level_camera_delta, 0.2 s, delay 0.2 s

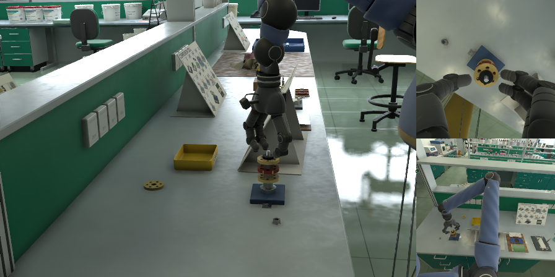R 146 461 1332, 0 100 0, -46 0 89, 54, tips 0 -39 163, 15 38 165, -15 38 165. Camera 590, -1 30 95, 100 3 0

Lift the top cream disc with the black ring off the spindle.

R500518500500500500500t500500500i500500499m500500500
